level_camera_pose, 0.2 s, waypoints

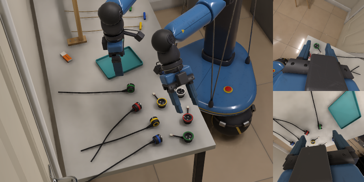R -108 1150 1150, 7 100 0, 2 0 100, 94. L 116 1144 938, 33 76 -56, -87 0 -50, 52. Camera 1311, -3 75 66, 100 4 0
R473787538507600500502500600094 L529786485533576444413500450052

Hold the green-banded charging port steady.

R473793538 L529791484
